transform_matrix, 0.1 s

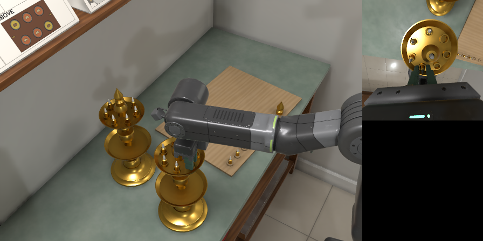R 568 -54 1096, 0 0 -100, -1 -100 0, 17. Base. Camera 346 550 1912, 26 -65 -72, -94 -34 -4
matrix: 1.000 -0.005 0.002 0.568 -0.005 -1.000 -0.001 -0.054 0.002 0.001 -1.000 1.096; gripper: 0.017
base: 0.000 0.000 0.000

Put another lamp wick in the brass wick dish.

matrix: 1.000 -0.005 0.003 0.568 -0.005 -1.000 -0.001 -0.054 0.003 0.001 -1.000 1.097; gripper: 0.027
